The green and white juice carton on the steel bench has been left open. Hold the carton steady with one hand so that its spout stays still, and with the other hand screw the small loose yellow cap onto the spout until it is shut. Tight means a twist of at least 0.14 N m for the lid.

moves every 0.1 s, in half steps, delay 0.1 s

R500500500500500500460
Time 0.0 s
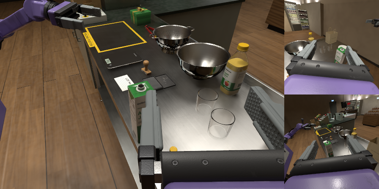C540 R514535287502507600600497498094e444565198 L457551406593507465464508407094e330579440

R503518514492500498460 L506510494501504502500
R509548536479500496463 L516526487502510503500
R516578558464498493500 L525542479503518505500
R522596572457498492500 L532552475504522507500
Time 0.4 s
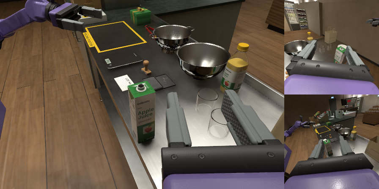C540 R515541291502516599600495499050e446563199 L459554404592509461460509409094e331578441

R524604576451498490500 L535556472504524507500
R522606577451496490500 L535558472504524507500
R521606575451496490500 L535560469502524508500
R521604575451496490500 L534560470502526508500
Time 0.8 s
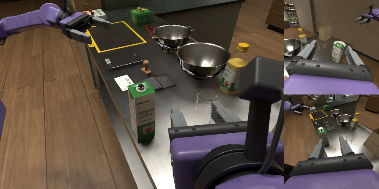C540 R518555302502538592600491502050e451556203 L464562400586513450449509414094e335573443

R523604574451496490500 L535560472504524507500
R522604572452494492500 L536560473504524507500
R522604572452494492500 L537560472504524507500e569452512
R522604572452492492500 L536560471504526507500e578482512
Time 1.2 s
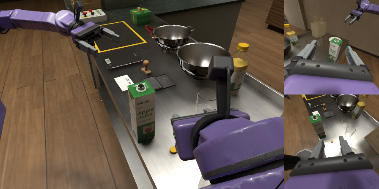C540 R522572314501561579599487509050e459546212 L470572396577517439437507422094e344561446

R521604571452492492500 L535560469504526507500e581500510
R519602572450492493500 L535560469502526508500e580510508
R517604568450492493500 L533560468502526508500e578510505
R514604566450492493500 L533560468501526506500e581512501
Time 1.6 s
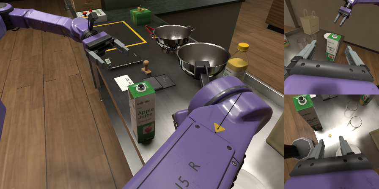C540 R526591327500582557597487518050e470536234 L477583390565522428425505434094e359559448

R509608561451492495500 L533560468503526505500e577516498
R505610559452490497500 L534560470503526505500e579522495
R501612555452490497500 L534560470504524507500e576528492
R496612550452490497500 L533558473502524508500e580530488
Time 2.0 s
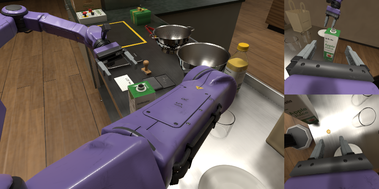C540 R527607336500594535596490526050e475534250 L481591386554525420417504445094e369561448

R489614543452490497500 L531554474502522508500e570530486
R481614536453490498500 L526548477501520506500e563532486
R477606529461492499500 L522544478502518503500
R476592523472494499500 L522538481502516503500
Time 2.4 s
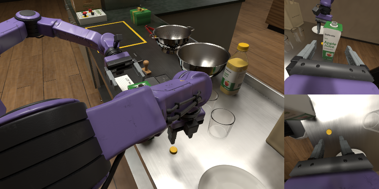C540 R525626342499600509594497533050e477539273 L486600382543528414410501456094e381566446

R482566517 L516528487502512503500e535530485
R489540509 L509516491
R495516503
R496504500499500498500
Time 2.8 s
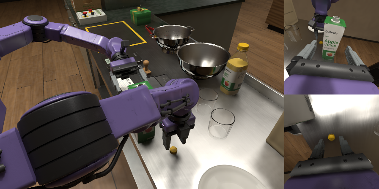C540 R522636345499600500594501535050e477546284 L489604380536529412408500462094e388570443

L500500500
hold
R500504500
R502520499
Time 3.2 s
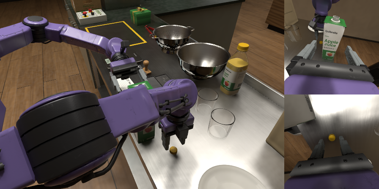C540 R522637345500600500594500535050e477546284 L489605380537529412408500462094e388571443

R501536497
R501542497
R501540497
R502528499
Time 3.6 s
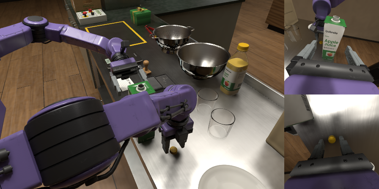C540 R522642345500600500594500535050e478549285 L489605380537529412408500462094e388571443

R502520499
hold
hold
hold
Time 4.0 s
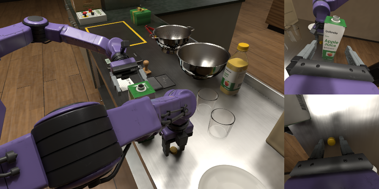C540 R522645345500600500594500535050e478551285 L489604380537529412408500462094e388571443

R500500500500500500460
R500500500500500500460
R500500500500500500460
R499500498500500500490
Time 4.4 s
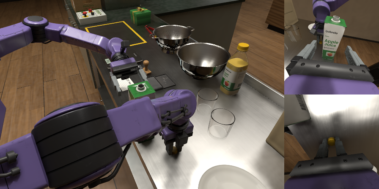C540 R522645345500600500594500535026e478551285 L489604380537529412408500462094e388571443

R499500498500500500490
R504476495500500500490
R515440490
R522402486
R519376485500496500500e485436481
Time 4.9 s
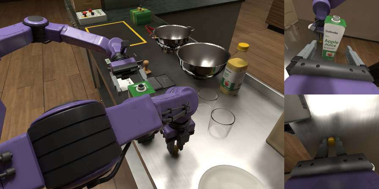C540 R524640344500600500594500535026e478549284 L489605380537529412408500462094e388571443

R514366488500486500500
R510366492500470500500
R507370496498458501500
R505372497498452501500
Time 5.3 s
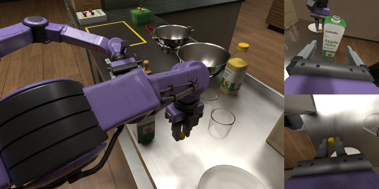C540 R526619342501600500590499544026e475539280 L489604380537529412408500462094e388571443

R505374497498450501500
R503372496500450500500
R498374501500450500500
R490376506500450500500
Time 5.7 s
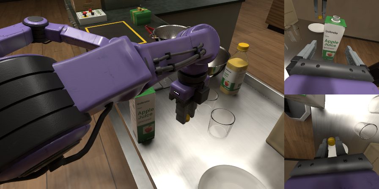C540 R527596342501600500572499570026e471530279 L489604380537529412408500462094e388571443

R469390522498450501500e469460519
R446408539498450501500e466460521
R423438554498450501500e466462521 L507506480
R408468565500450500500e470470516 L520516450e529526486
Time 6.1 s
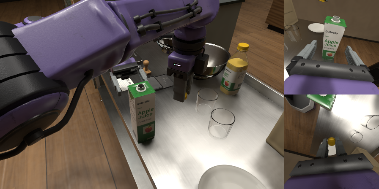C540 R520580347501600500550500587026e466524282 L489605379537529412408500462094e388571443

R399490570501450502500e475476516 L532526418e544544476
R399504570501450502500 L540532400e555550467
R406508566501452502500 L539530405e550548466
R417508560500458500500 L532524421e544538469
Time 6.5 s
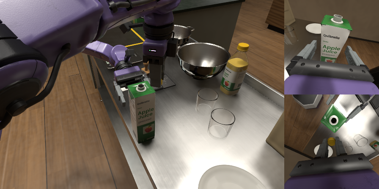C540 R506579356500600500527500596026e463521284 L494609367536529412407500462094e394576440

R437504544500470500500 L521516447
R462502526 L511508471
hold
hold
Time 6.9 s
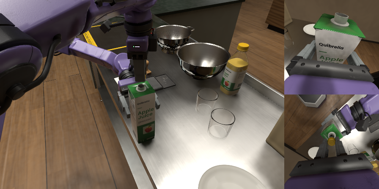C540 R496579363500600500510500599026e460520287 L498611359537529412408500462094e400581436

hold
hold
R500510500 L498500501500502500492
R500518500
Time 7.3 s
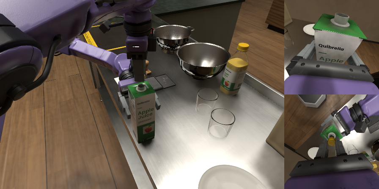C540 R496580363500600500510500599026e461520287 L498611358537529412408500462093e400581436

R500526500 L500500500500500500492
R502526499
R502522499 L500500500500500500492
R500516500
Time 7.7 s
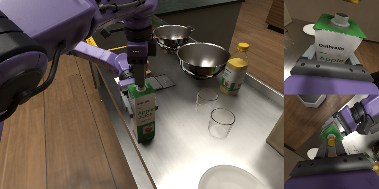C540 R496584363500600500510500599026e462521287 L498611359536529412408500462072e400581436

R500512500 L500500500500500500492
hold
R500504500
hold
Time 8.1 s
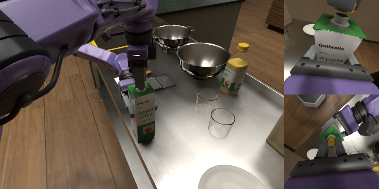C540 R496585363500600500510500599026e462522287 L498611359536529412408500462072e400581436

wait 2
R500504500
R500510500499500503500
R500514500
R500516500
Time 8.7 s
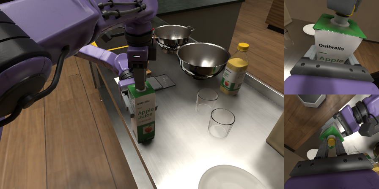C540 R496586363500600500510500599026e462522287 L498611359536529412408500462072e400581436

hold
hold
hold
R500502500
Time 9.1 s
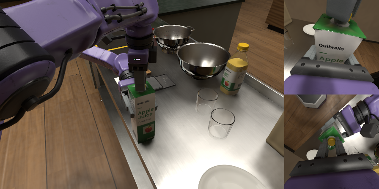C540 R496588363499600500510500599026e463523287 L498611359536529412408500462072e400581436

hold
hold
R500504500500510500500
R500504500500532500500
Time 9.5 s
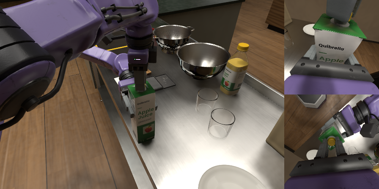C540 R496588363499600500511500599026e463523287 L498611359536529412408500462072e400581436

R500504500500564500500
R500506500500598500500
R500506500498622501500
R500506500498636501500
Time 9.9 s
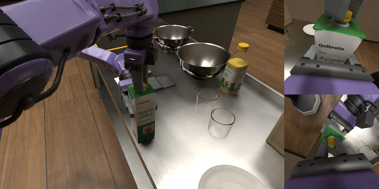C540 R496588363499600501553500585026e463522287 L498611359536529412408500462072e400581436

R500506500498642501500
R500506500500644500500
R500506500500644500500
R500506500498644501500
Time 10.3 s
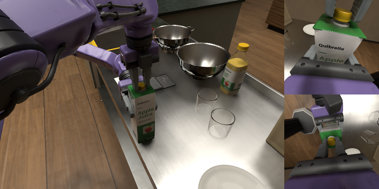C540 R496588363500600501595500531026e461521288 L498611359536529412408500462072e400581436

R499504498498644501500
R499506498498644501500
R499504498500644500500
R499504498500642500500
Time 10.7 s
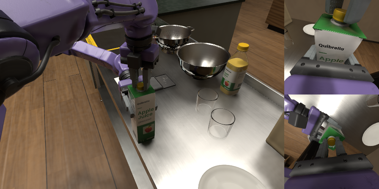C540 R496588363501600501583500445026e459519289 L498611359536529412408500462072e400581436

R499504498500644500500
R497504499501644502500
R498504501501644502500
R498504501501644502500
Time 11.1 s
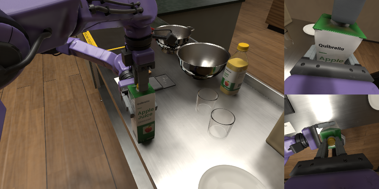C540 R496588363501600501529500404026e457518290 L498611358536529412408500462072e400581436

R498504501500644500500
R498504501500644500500
R498504501500644500500
R498504501500644500500
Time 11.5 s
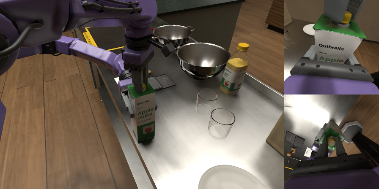C540 R496588363501600500451500413026e454517293 L498611359536529412408500462072e400581436

R498504501500640500500
R498504501500632500500
R498504501500616500500
R500504500500594500500
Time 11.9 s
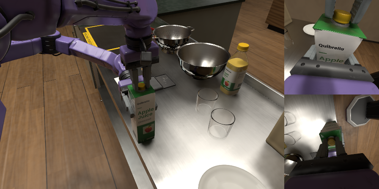C540 R496589363500600499402500478026e449515296 L498611359536529412408500462072e400581436

R500502500500568500500
R500502500500540500500
hold
hold
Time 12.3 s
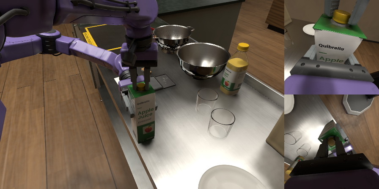C540 R496589363500600499400500506026e448515297 L498611359536529411407500462072e400581436

hold
hold
R500502500500502500515 L500500500500500500522
R500502500500502500512
hold
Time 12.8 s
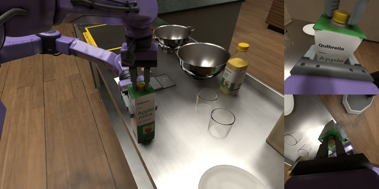C540 R496589363500600499400500508028e448515297 L498611359536529411407500462076e400581436

hold
R498500501
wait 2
R500500500
R500494500502500499512 L497498504
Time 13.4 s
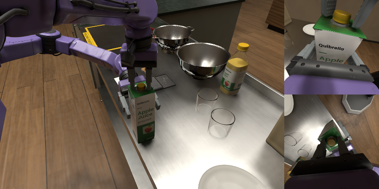C540 R496589363500600499400500508038e448515298 L498611359536529411407500462094e400581436

R500470500504500495500e500488484 L489490526
R502440499510498492500e502476462 L477480554
R502418487516498484500e501460428 L468472582
R498412471525496479500e496448395 L460468597
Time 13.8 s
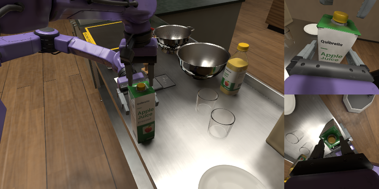C540 R496584363502600502400502508050e448514295 L496610363536529411407500462094e398580437

R494426448529496475500e489444364 L458466601
R490446428532496471500e484450344 L460464600500500500500
R487462415532496471500 L462466592
R485472412532494471500 L468472579
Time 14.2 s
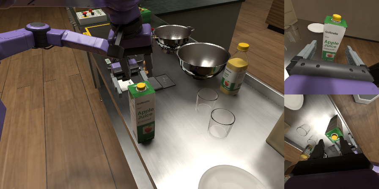C540 R495572353519596521402518508050e446503269 L488604382537529412408500462094e386576444

R485476415530494472500 L477482554
R484480422528496476500e458496366
R488486445518498483500e473504405
Re487506448
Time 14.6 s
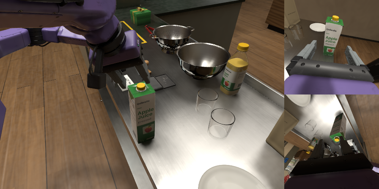C540 R493568341531588535405529509050e440501251 L485601388537529412408500462094e383575445

R499500489503498496500
hold
R501500502500500500500
hold
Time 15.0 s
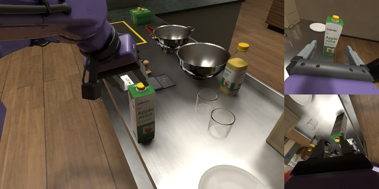C540 R493568339533587538406532509050e439502245 L486602389536529412408500462094e383575445

hold
hold
hold
L501500502
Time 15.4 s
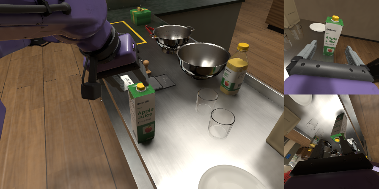C540 R493568339532587538405531509050e439502245 L485601388536529412408500462094e383575445

hold
hold
hold
hold
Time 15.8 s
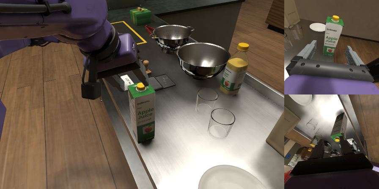C540 R493568339532587538405531509050e439502245 L486601388536529412407500462094e383575445

hold
hold
hold
hold
